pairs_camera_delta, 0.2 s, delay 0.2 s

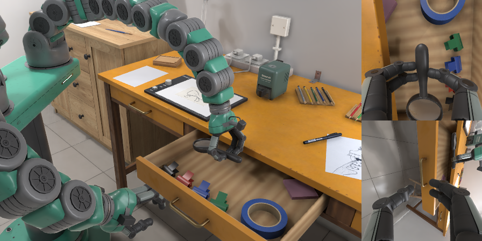R -65 210 751, 56 26 78, 44 -90 -2, 30, tips 0 -24 145, 12 23 147, -12 23 146. L 141 109 973, 20 92 34, -79 35 -50, 15, tips 0 17 128, 12 -17 130, -12 -12 130. Camera 665, 0 -87 -50

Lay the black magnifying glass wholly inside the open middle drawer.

R: grip=+1 thumb thumb_x=+0 thumb_y=+0 thumb_z=+0 index index_x=+0 index_y=+1 index_z=-1 middle middle_x=+0 middle_y=+1 middle_z=+0 | L: position x=-5 y=+51 z=+25 grip=-14 thumb thumb_x=+0 thumb_y=-18 thumb_z=-11 index index_x=+0 index_y=+16 index_z=-9 middle middle_x=+0 middle_y=+18 middle_z=-12
